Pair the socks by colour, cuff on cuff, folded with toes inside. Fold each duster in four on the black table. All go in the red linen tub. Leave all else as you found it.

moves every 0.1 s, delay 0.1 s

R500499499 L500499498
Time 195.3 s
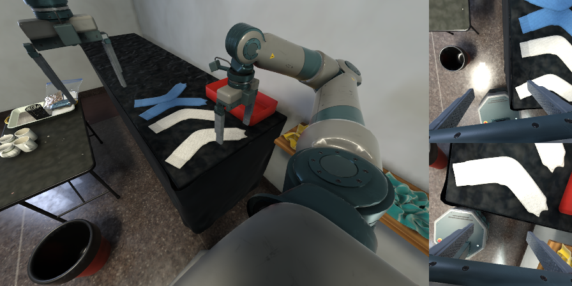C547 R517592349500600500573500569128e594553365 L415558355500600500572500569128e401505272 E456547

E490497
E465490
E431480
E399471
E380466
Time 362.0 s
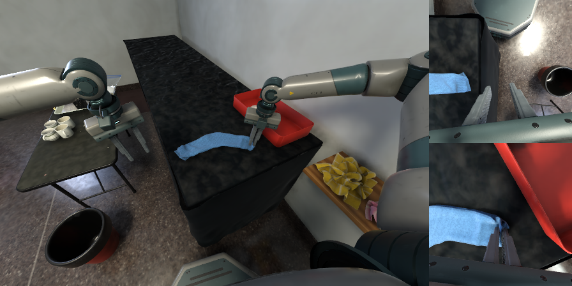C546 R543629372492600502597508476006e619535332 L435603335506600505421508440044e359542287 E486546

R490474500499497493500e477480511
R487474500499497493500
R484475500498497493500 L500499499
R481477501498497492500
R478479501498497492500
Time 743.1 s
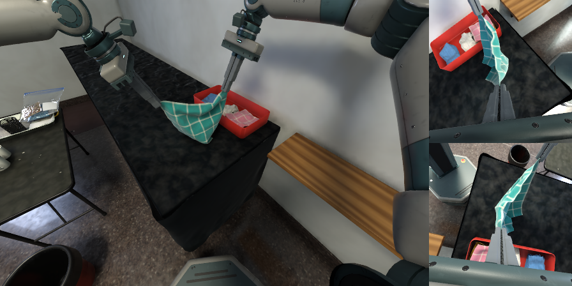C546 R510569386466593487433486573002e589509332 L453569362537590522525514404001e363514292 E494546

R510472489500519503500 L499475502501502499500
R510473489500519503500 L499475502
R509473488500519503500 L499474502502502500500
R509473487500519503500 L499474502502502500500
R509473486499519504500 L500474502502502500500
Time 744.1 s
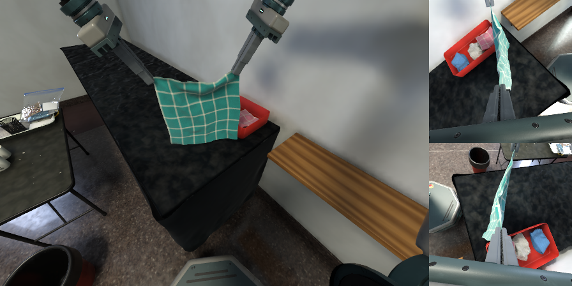C546 R516550377457590506477483596002e608495315 L452551365540589523521516403001e365508291 E494546

R507477484500518503500 L503474504502502500500
R505483488500513502500 L502480503
hold
hold
hold
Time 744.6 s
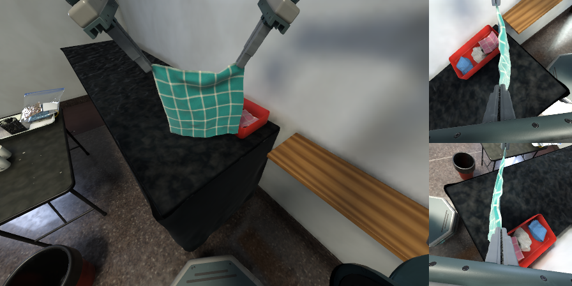C546 R519543373456588516498482598002e612489306 L453543366540588524518518403001e367505292 E494546

hold
hold
hold
hold
hold
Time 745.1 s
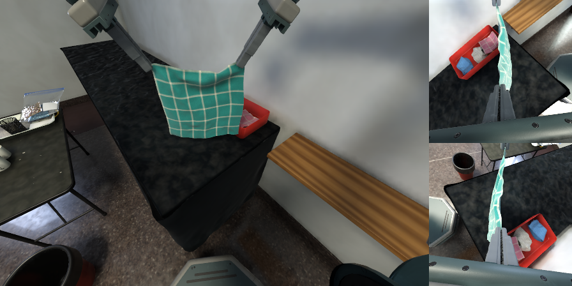C546 R519543372456588515499482598002e612489306 L453542366540588524518518403001e368505292 E494546

B500500508
B500500523
B500500542
B500500555
L498499499500500499500 B500500562
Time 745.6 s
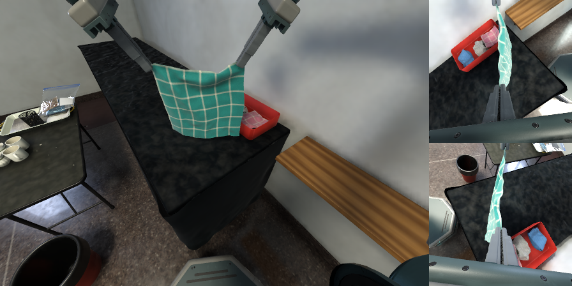C546 R518543373455588515499482598002e612489305 L453543366540589524518518403001e367505292 E494546

B500500561
B500500552
B500500537
B500500518
hold
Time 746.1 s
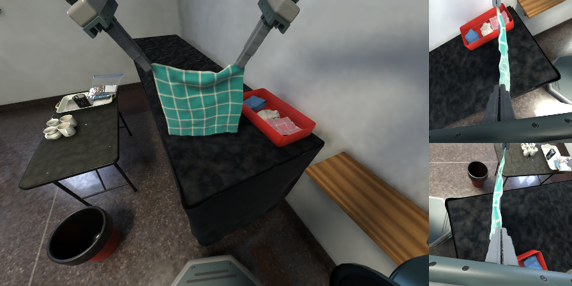C546 R519543372456588515499482598002e613488305 L453543366541588524518518403001e368505293 E494546

hold
hold
hold
hold
R501499520501498500500 L502499512501498500500
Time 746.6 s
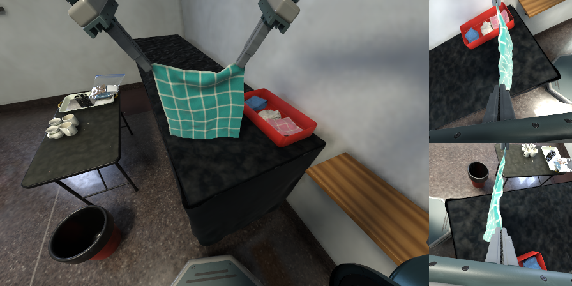C546 R519543373456588515499482598002e612489306 L453543366541588524518518403001e368505292 E494546

R502500542502497500500 L504500526502496500500
R503501559502496501500 L505501537502494501500
R503504564502496501500 L505503542502492501500e522498520
R503504561503495501500 L505504539503492501500e521498518
R504504556503495500500 L505503535503492500500e519498516
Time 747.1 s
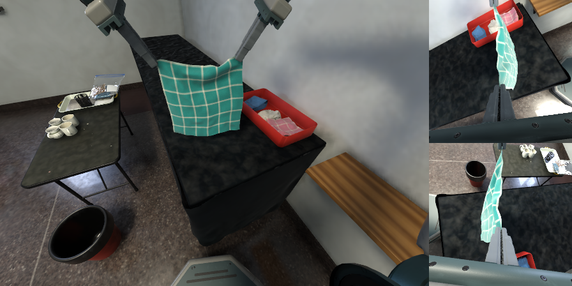C546 R519543389454588514494481598002e606493313 L454543377539588527524519405001e372505296 E494546

R504504551504495500500 L504504531504492500500
R503505547504496500500 L504505529503492500500
R503507542504496501500 L503507526503492501500
R502508537503495501500 L503507523503492501500
R502508530503495501500 L503508519503493501500
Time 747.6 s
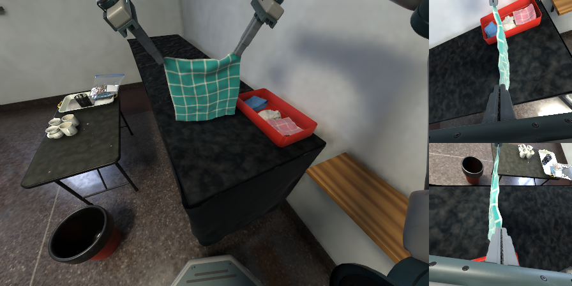C546 R521545408453587514488478597002e595500325 L456545389535587534533522408001e379505302 E494546

R502508524503495500500 L502508515503493501500
R501509517503495500500 L502509511503493500500
R501510511503496500500 L501510507503493500500
R501511505 L501511503502494500500
R501513500 L501513500
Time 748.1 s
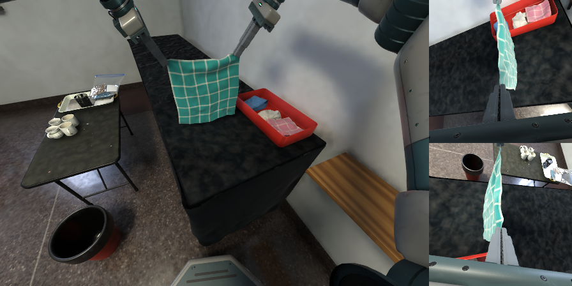C546 R521549417451586514482474595002e588506330 L457550395531586541542526413001e381505304 E494546

R501516497501499500500 L501516497e499504502
R501518495 L501518495
R502520493 L502520493
R503521492 L502521492
R504522489 L503521490
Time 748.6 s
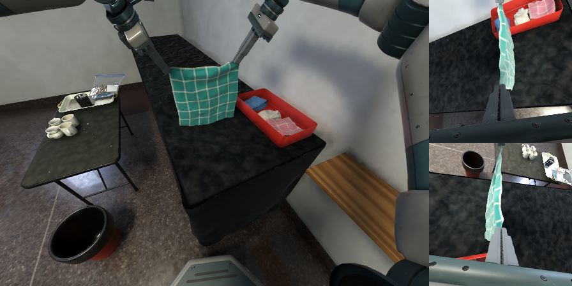C546 R522556417451586515481473594002e591509331 L457556394530586542544527414001e380506303 E494546

R504522487 L504521487
R506522483 L506522483
R507521479 L507522479
R509522475 L508523475e494504497
R509522472e526503489 L509522473e494502496
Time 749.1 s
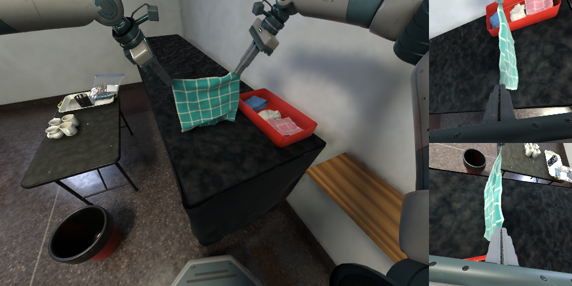C546 R523564412451586515481473594002e599511328 L459564390529586542544527414001e377509303 E494546

R510522471e526503488 L510522471e494502496
R510522470e525503487 L510522470e494503497
R510522470 L510523470e495504498
R510523471 L510523471e496504498
R510523471499499500500 L509523472499501500500
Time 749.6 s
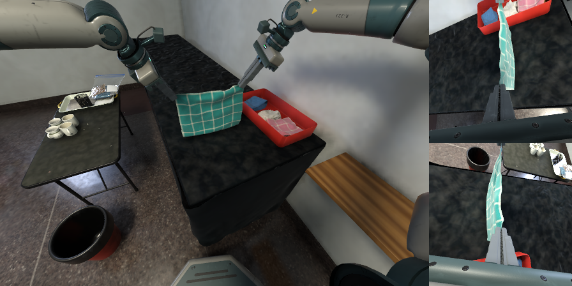C546 R527574401451586515481473594002e610512323 L463574378529586542544527414001e374510301 E494546

R510522472499499499500 L509523472498501501500
R509522472499499498500 L509522472
R509522472499499498500 L509523472498501501500
R509522472499499498500 L510523472498501501500
R509522472498499498500 L509523472497501501500
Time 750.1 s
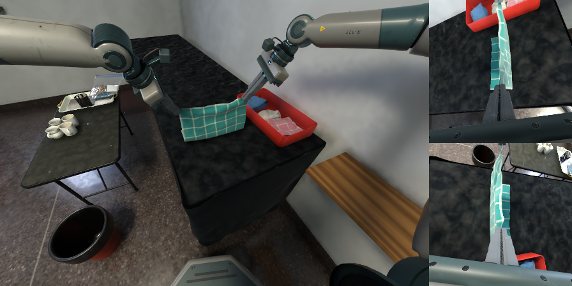C546 R531582391452587514480474594002e618513318 L466582369529587540543526413001e373511300 E494546

R509522472499499497500 L510522472497501501500e505502506
R509522473498499497500 L509521473497501501500
R509521473 L509520473498501501500
R509520474499499498500 L508520474498501501500
R508519476499499498500 L508519476498501501500
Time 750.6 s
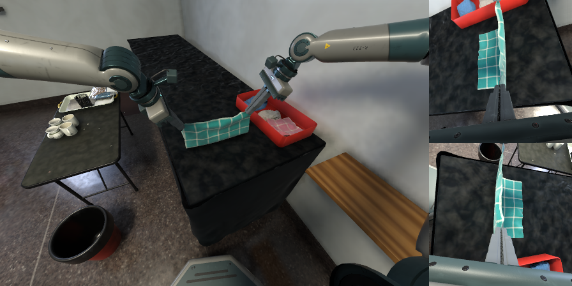C546 R534591381455589512478476595002e624515314 L470591359528589537541524412001e374512302 E494546

R508517477498499498500 L508518477497501500500
R507516478497499498500 L507517477497501499500
R507515478497498499500e510515497 L507516478497501499500
R506515479497498499500e511516497 L507515479497501499500
R507515479497498499500 L507514479497502499500
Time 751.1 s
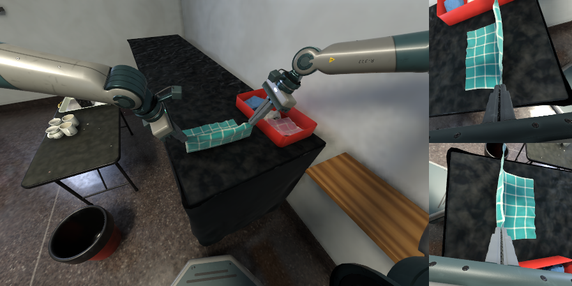C546 R537599372457590509476479595002e628517312 L473599349529590533540520411001e375514304 E494546

R507515479498496498500 L507514479497504501500
R507514479499493496500 L506515479497507502500
R507514478500490495500 L506515478497510504500e510501508
R507514478501489494500 L506515478497511505500
R507515478501488494500 L507514478497512505500
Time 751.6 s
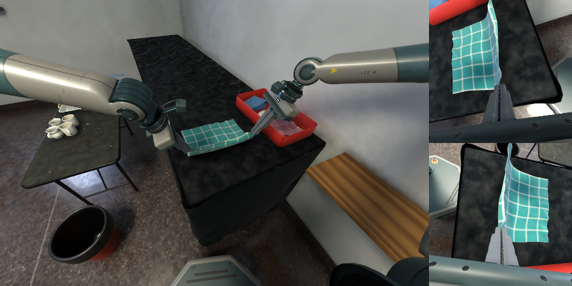C546 R540605365459591504470482594002e631521310 L475605342529591528534518408001e376517307 E494546

R508514479501488494500 L507514479497512505500
R507514479501488494500 L506514479497512505500
R507513480501488494500e501507502 L506514479497512505500
R506513480501488494500e502512503 L506513479497512505500
R507512481501488494500e502512503 L506512480498511505500
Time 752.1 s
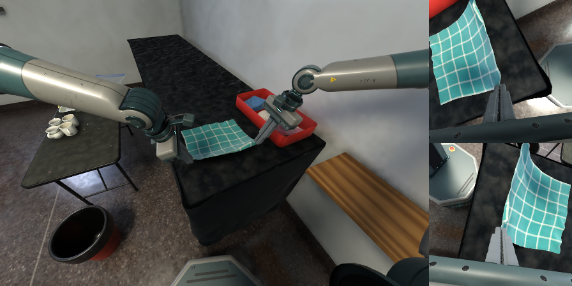C546 R543611356467594499452484586002e632522310 L478611334526594520516516403001e381517310 E494546

R506511481501489494500 L506511481498510505500
R506511482501491495500 L505511482498509505500
R505510482501492495500 L505510482498509504500
R505510483501492496500 L505510483498508504500
R505509483501492496500 L505510483498508504500
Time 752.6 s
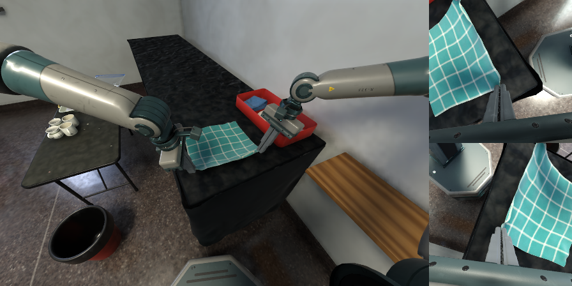C546 R545616350474596497440487579002e633525310 L480616327522596514502514401001e387517314 E494546

R505509483501492496500 L505510483498508504500
R505508484501492496500 L505509483499508504500
R505508484501492496500 L504508484499508503500
R505508485501492496500 L504508485499508503500
R505507486501493496500e500505501 L504507486498507503500e515500507
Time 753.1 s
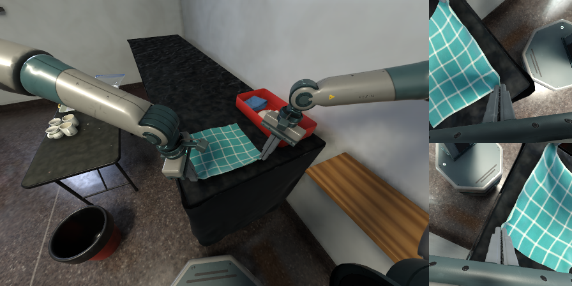C546 R547620344479598496432489572002e633526310 L482619321519598510491512401001e392518317 E494546

R503505489501495497500e501504501 L503505489499506503500
R502502493501497498500e500504501
hold
hold
hold
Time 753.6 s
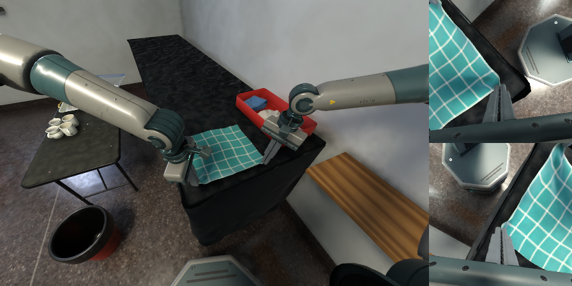C546 R549621341483598496427490568002e633527310 L483621318516598508485510402001e397517319 E494546

hold
hold
R498499499 L499500499
R497499499
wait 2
L499499499
hold
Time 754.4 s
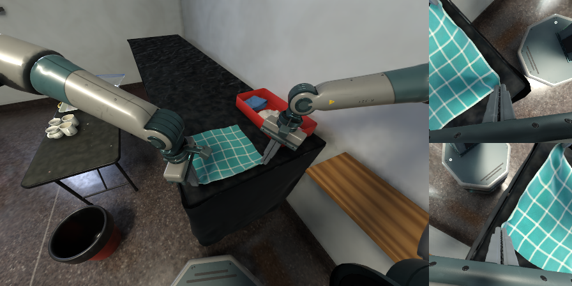C546 R548621341483598496427490568002e633527311 L483621318516598508485510402001e397517319 E494546

hold
R500492504499503502500 L500492502500496498500
R500485508498506504500 L500485505500492495500
R500478512497509505500 L500479509500489494500
R499476513496510505500 L499477511501488493500
R498476515496510505500 L499477512501487493500
R497477516496510506500 L498477513501487493500
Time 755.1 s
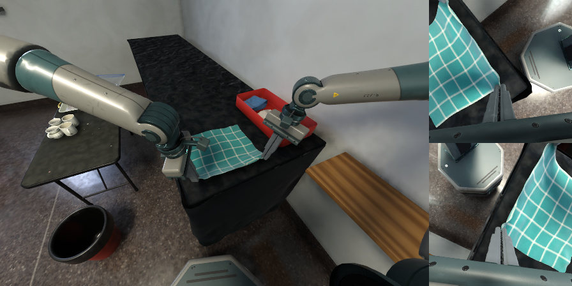C546 R548617343479598495432489573002e635526308 L483617320520598509493511401001e392516316 E494546

R496478517496511506500 L498478514501487493500
R496478518497511506500 L497478515501487493500
R495478518497510504500 L496479516500488493500
R494478519497509503500 L495479517500490494500
R493478520496509503500 L493479519499491495500e485495488
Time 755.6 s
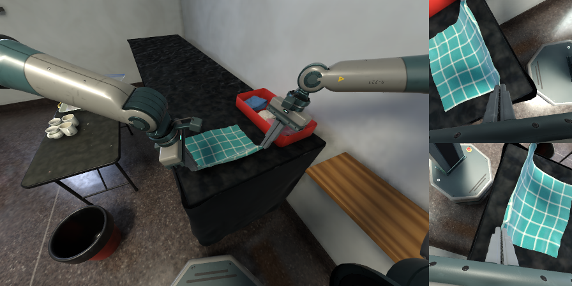C546 R547609350470595493444489582002e636526307 L483609325527595514511511401001e385514312 E494546

R492479521496509502500 L492478520499491496500
R491479522496509502500 L491478522499491496500
R490479523496508502500 L490479523499491496500
R489481524497508502500 L489481525499492496500
R489483524497508502500e483492513 L488484525499492496500
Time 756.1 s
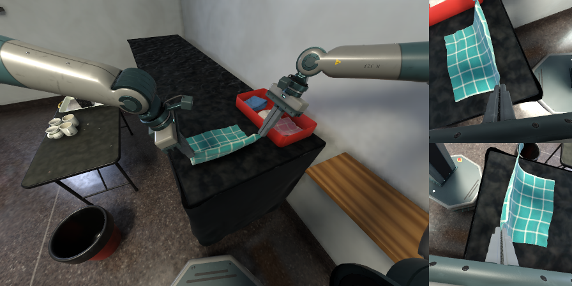C546 R544600359466594492455492589002e632523310 L480600334531594517525509404001e379512307 E494546

R488487524497509502500 L488487526499492496500
R489490525497508502500 L489491526499492496500
R489494525496506501500 L489494525498494496500
R489496525496503500500 L490497525497497497500
R489498525496500499500 L490498525497500498500e497511503
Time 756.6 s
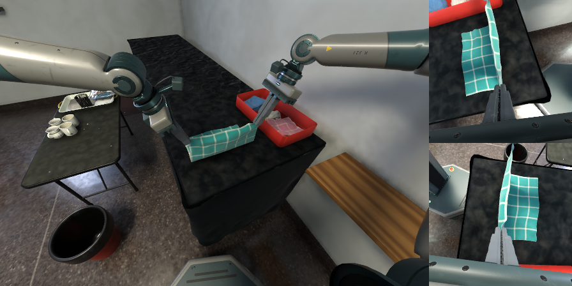C546 R541595368463592491464495593002e626521316 L476595343534592518535505406001e375514304 E494546

R489498524497499499500 L490499524497501498500e499511504
R492499518498499499500 L492499518498501499500e500507503
hold
hold
hold
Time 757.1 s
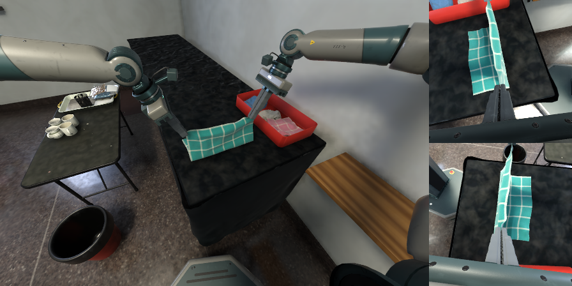C546 R537595377463592486465500594002e617522322 L473595353537592514535500406001e374518304 E494546

L500499499500500500500
hold
hold
L500499499
hold
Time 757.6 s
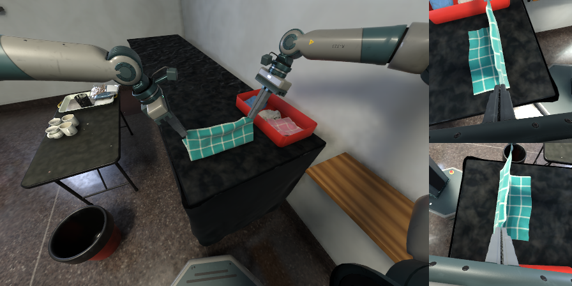C546 R537595378464592487465500594002e617522322 L473595353536592514535500406001e374518305 E494546

hold
hold
R499505505499502499500 L498505503499496500500
R497511511499504498500 L496512507497492501500
R496517516498506497500 L494517510496489501500
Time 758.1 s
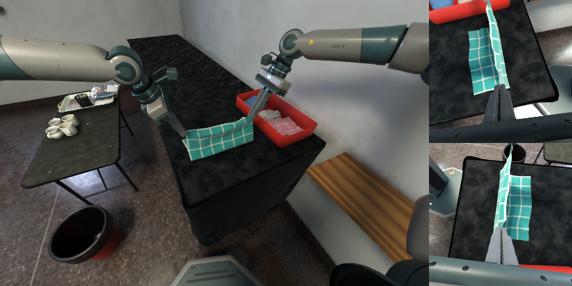C546 R537595378464592487465500594002e617522323 L473595353536592514536500407001e374518305 E494546

R495519518499507496500 L494519512496488501500
R494519518499507496500 L493519512496488501500
R494518517499507496500 L493518512497487502500
R494517515499508495500 L493517512496487502500
R494517515498508494500 L494517512495487503500e513503511
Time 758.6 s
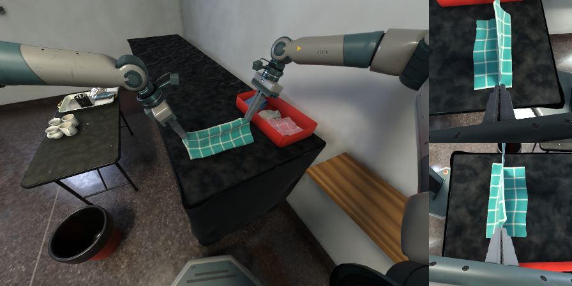C546 R535602384467593487473504596002e610524327 L471602358533593514549496413001e376520307 E494546

R494517514498509493500 L494518512494488503500e514503512
R494517513498509492500 L494517512493488503500
R495516513499509492500 L494516512493488503500
R495516512499509492500 L494516512493488503500
R495516512499509492500 L494516513494488504500
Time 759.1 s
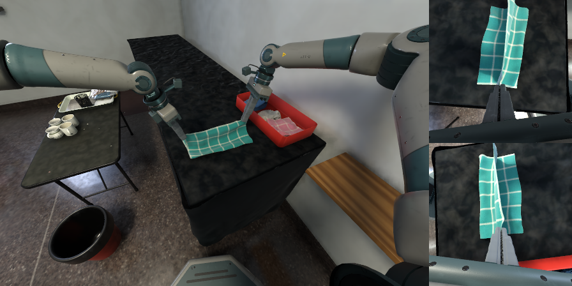C546 R533610390473596488485509598002e602526332 L468610363527596511563491423002e380522311 E494546

R495516512498509492500 L494516513493488504500
R495516512498510492500 L494516513493487504500
R494516512498510492500 L494516513492487504500
R494516513498510491500 L494517512492487504500
R494516512498510490500 L494517512492487504500
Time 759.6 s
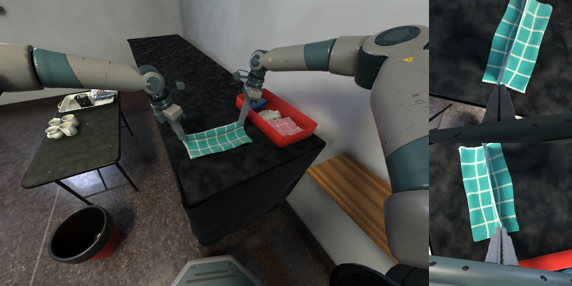C546 R531616395482598487498512599002e592527337 L466616368521598506576487436002e386524316 E494546

R495516512498510490500 L495516512492486504500
R495515511499510491500 L495515511492487504500
R496514510499509492500 L496514510493488503500e519510512
R496513508499508493500 L496514508494490503500
R497513507499507494500 L496512507496491502500
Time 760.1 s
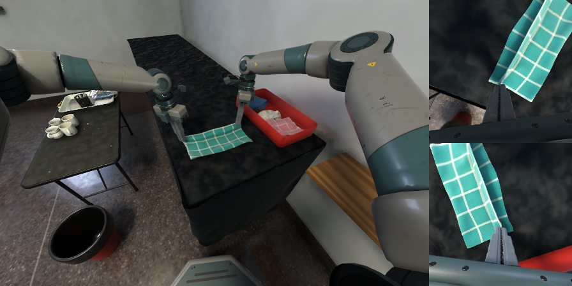C546 R529623400492599486513515598002e580531341 L464623373516599498586485451002e393529321 E494546

R497511506500506495500 L497511506496492502500
R499508504 L497507504
L499504501
hold
hold
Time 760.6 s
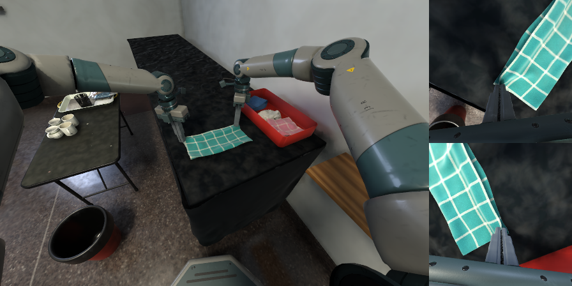C546 R528627403497599486521515597002e573534342 L463627375514599494590484460002e396531323 E494546

hold
R500499499
R500499499500500500510 L499499499500500501510
R500499500503500499507 L498500500501500502507
R501500502506500499507 L497500501502500504504
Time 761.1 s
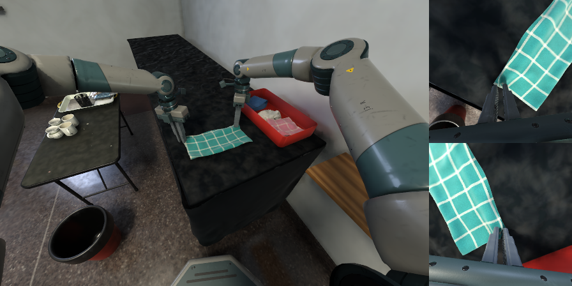C546 R528627403497599486521514597010e573534342 L463627375514599494591485461012e397531323 E494546

R501500503509500498500 L496500501502500505500
R502500505510500498508 L495500501502500506515
R502500505511500498500e507495499 L494501502502500506500
R502500506511500498500e509497498 L493501502502500505500
R501500507e506505500 L492500503502500504500
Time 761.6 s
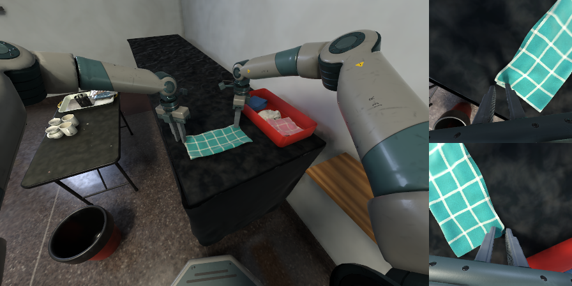C546 R528628404499600496522504598024e576530341 L462628376508600496591491460024e399529323 E494546

R501499509e501510502 L490500503
R502500511e495514504 L488500504
R503500513e492514504 L486500505
R503501514e489514504 L485500505
R503499514e490513503 L485499505
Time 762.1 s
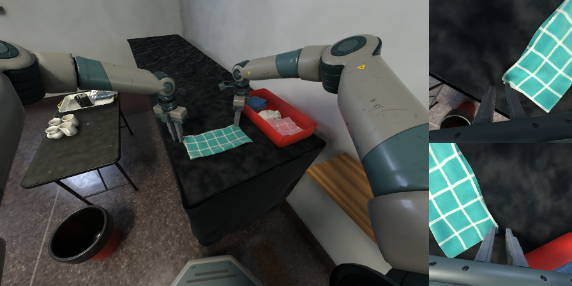C546 R529628409500600503521497598024e577532341 L457628378505600498592495460024e398529323 E494546

R503499512 L488499504
R502498509 L491498503
R501492506 L495492501
R501482503 L497484500
R501469500 L499471499
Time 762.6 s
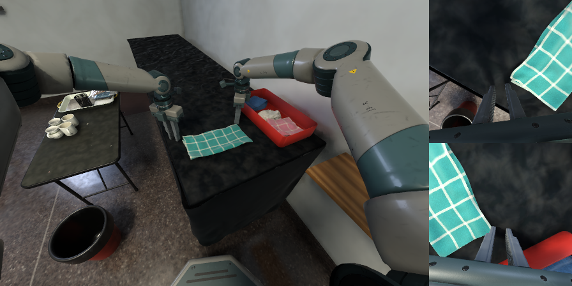C546 R530627413500600502521498598024e575535342 L453627380505600498592495460024e396529322 E494546

R501459499 L500461499e501481495
R500457498 L500456499e502479495
R500459498500499500500 L500458499e503479495
R499467497500494500500 L498464498500503500500
R497474495500487499500 L496470496500506500503
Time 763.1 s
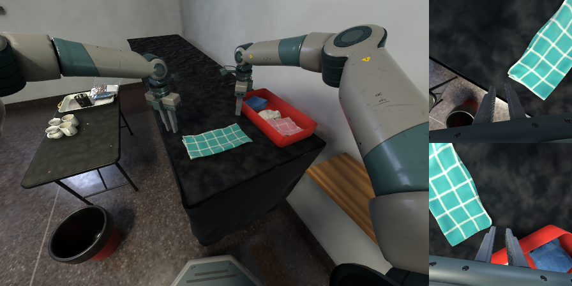C546 R530614414500600503521497598024e575528341 L453615380505600498592495460024e396522320 E494546

R495480490500482499500 L493474491500509501500
R492483485500479499500 L490476487501510501500
R489484480499478500500 L486477482501511501500
R487485476499478500500 L483479477501511501500
R484485473499478500500 L478480473500511501500
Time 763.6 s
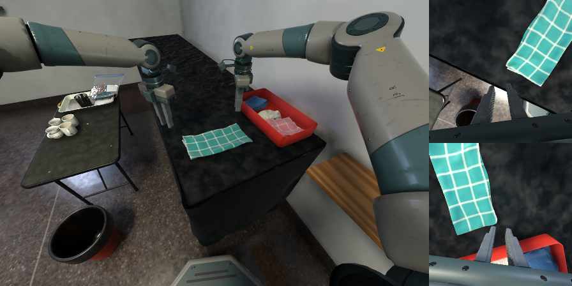C546 R528606409500600503497497600024e577523339 L450604376504600499586496449027e392517316 E494546

R482486470499478500500 L475481469500510501503e473488478
R480488468499478500500 L472482464500510501500e469488474
R478489466499478500500 L469483461500510501504e466489470
R477489465499478500500 L466485457500511501500e462493466
R476490465499478500500 L463487454500511501500e460496463
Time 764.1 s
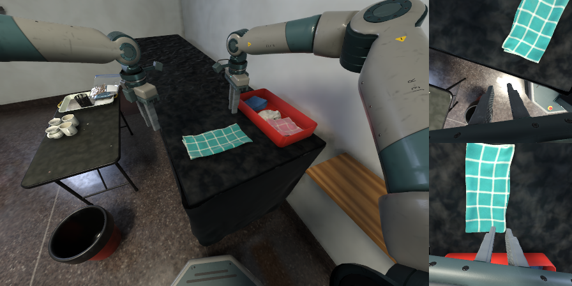C546 R520601398500600502468498595024e580518337 L439597364502600499578498438032e380512307 E494546

R476491465499478500500 L460489450500511501500e457499459
R475492467499479500500 L458491447500510501500e456502455
R475494468499479500500 L456493444500510501500e455506451
R475495470499478500500 L456495445500510501503e457509450
R476496474499478500500 L468497459e469509463
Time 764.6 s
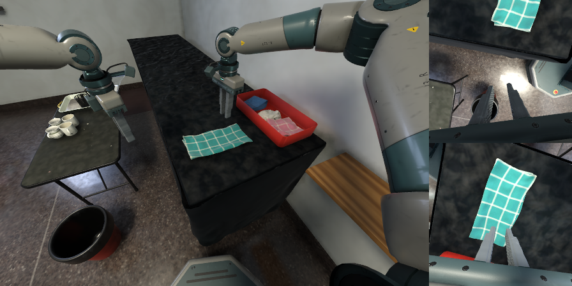C546 R512598387500600501444499583024e579514336 L425593347501600500570499428032e363510290 E494546

R476497477499478500503 L481498475
R478499481499478500500
R479500484499478499503 L499499497499501501500
R480500486500477499500
R479500485500477499503
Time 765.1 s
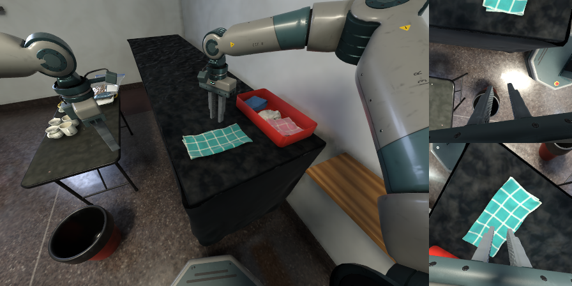C546 R502598378500600500422500563030e575514337 L417593337501600500565500424035e355513279 E494546

R479501486500477499500
R479502486500477499503
R480503487500478499500
R480504488500478499503 L501499499
R480505489499478499500
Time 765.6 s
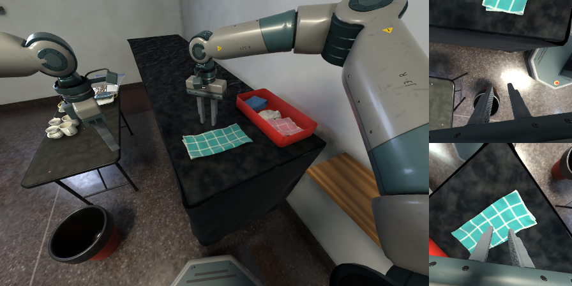C546 R493599373502600501406502533039e569515338 L417593337500600500565500424035e355513280 E494546

R480506489499477499503
R480506490499477499500
R480507490500477500504
R480507491500477500500e480507503
R480509492500477500503
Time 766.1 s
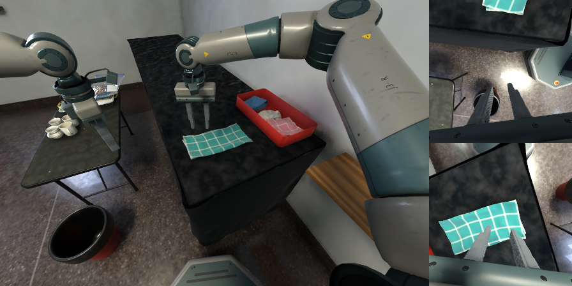C546 R485601369504600500400504503046e562517340 L417593337500600500565500424035e355513280 E494546

R479510493500477499500
R479511494500478499503
R478512495500478499500
R480512496500479499500
R485509497500484500500
